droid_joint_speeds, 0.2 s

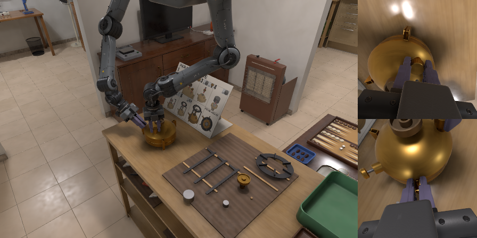R joints 38 5 -106 37 -38 28 -2, 271 19 65, -39 59 -71, 84 55 0, 12. L joints -15 12 -27 91 -9 -72 101, 269 136 108, 0 0 -100, 89 -45 0, 26. Torso joints 786. Base. Camera 759 955 854, -50 -64 -59, -78 63 -2

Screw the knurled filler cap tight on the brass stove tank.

[0.00, 0.00, 0.00, 0.00, 0.00, 0.00, 0.00, 1.00, 0.15, 0.21, -0.14, -0.03, -0.63, 0.06, -0.70, 1.00, 0.000, 0.000, 0.000, 0.00]
